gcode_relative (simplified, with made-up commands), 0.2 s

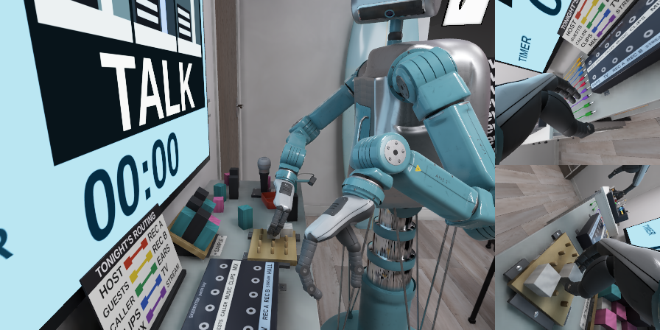R 379 145 56, 34 2 -94, -2 100 1, 30, tips 14 24 124, 21 68 125, 4 69 125. L 266 541 165, -14 32 -94, -92 -40 0, 58, tips 15 -10 124, 21 -83 125, 4 -84 125. Base. Camera 343 987 482, 13 -95 -27, -99 -13 -1

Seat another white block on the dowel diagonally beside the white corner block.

T1 G91 G1 X0.4 Y-0.9 Z-3.6 A0.2 B-0.2 C-0.2 S15.1
